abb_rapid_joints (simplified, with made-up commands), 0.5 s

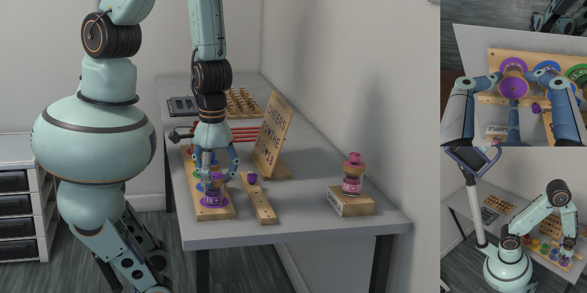R joints 51 31 132 26 13 -142, 204 -282 79, 1 -1 -100, 43 90 0, 42, tips 0 -28 145, 25 15 145, -26 15 145. Torso joints 290. Base. Camera 37 -1360 594, 16 92 -37, 99 -17 1
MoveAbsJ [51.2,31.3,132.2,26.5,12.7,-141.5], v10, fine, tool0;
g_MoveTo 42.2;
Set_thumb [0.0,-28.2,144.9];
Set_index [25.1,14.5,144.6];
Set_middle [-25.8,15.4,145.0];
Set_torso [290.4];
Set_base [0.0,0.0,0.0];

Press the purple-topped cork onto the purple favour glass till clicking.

MoveAbsJ [51.2,30.2,132.3,24.4,13.9,-139.4], v20, fine, tool0;
g_MoveTo 27.6;
Set_thumb [0.0,-2.5,133.4];
Set_index [-6.2,-2.6,126.9];
Set_middle [7.5,-4.2,125.7];
Set_base [-0.1,-0.1,0.0];
